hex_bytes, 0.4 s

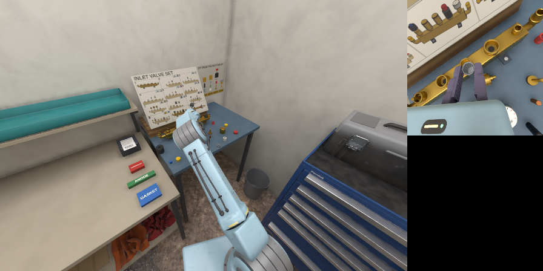R -98 516 839, -15 57 81, 98 -1 18, 22. Head -13 38. Camera 1460, 0 62 78, 100 0 0

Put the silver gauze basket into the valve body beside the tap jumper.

7DB46878B89B800792FE6800800
